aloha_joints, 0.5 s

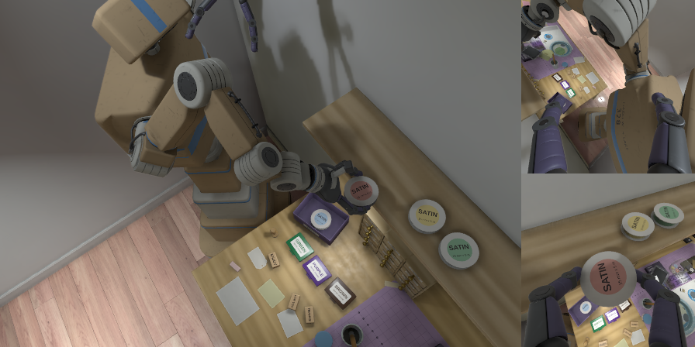R joints 142 -13 129 104 57 -2 -93, 536 -368 620, 71 8 -70, 12 -99 0, 70, tips 0 -46 146, 0 40 146. L joints 146 5 -90 66 -36 76 -137, 236 -85 863, -30 -64 -71, -94 6 34, 126, tips 0 75 146, 0 -74 147. Torso joints 724. Camera 446 -732 1518, -16 42 -89, 99 3 -16
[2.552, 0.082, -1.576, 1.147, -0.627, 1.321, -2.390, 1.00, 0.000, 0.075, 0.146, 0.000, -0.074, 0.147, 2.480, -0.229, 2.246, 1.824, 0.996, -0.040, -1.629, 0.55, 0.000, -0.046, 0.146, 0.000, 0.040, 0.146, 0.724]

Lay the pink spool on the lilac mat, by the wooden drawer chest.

[2.553, 0.080, -1.579, 1.143, -0.626, 1.325, -2.391, 1.00, 0.000, 0.075, 0.146, 0.000, -0.074, 0.147, 2.379, -0.061, 2.170, 1.769, 0.888, -0.118, -1.579, 0.43, 0.000, -0.042, 0.146, 0.000, 0.036, 0.146, 0.723]
